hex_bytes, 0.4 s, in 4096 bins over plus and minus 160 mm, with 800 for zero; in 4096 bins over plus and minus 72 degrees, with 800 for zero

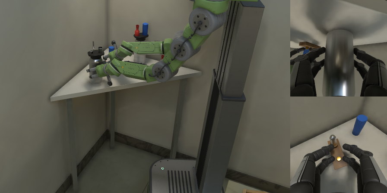R -154 1076 1934, -43 67 61, 82 0 58, 21, tips 18 -18 147, 18 18 147, -18 18 147, -18 -19 146. L -215 1057 1765, -49 54 69, -82 0 -58, 67, tips 18 43 146, 18 -40 147, -18 -40 147, -18 43 147. Base. Camera 1942, 3 57 82, 100 -6 0

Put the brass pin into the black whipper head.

7F87FE802800800800E8A8008458008007BE7FF8007C58018008317FD800800800800800800969800800800800800800800800800800800800800800800
